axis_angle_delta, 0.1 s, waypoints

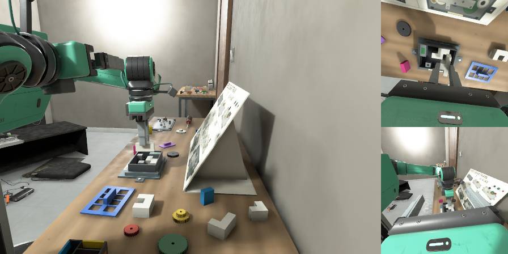R 478 -236 1115, 10 99 -7, 99 -9 14, 110. L 523 -20 903, 4 -1 -100, 0 -100 1, 23. Base. Camera 696 -688 1124, -5 97 -25, 100 6 2

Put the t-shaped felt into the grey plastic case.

right position: 0.0 0.0 0.0; rotation: -0.67 -0.74 0.09 0.1
left position: 0.5 -1.6 -2.2; rotation: 0.43 0.90 0.00 2.6; gripper: 1.9
base: 0.0 0.0 0.0
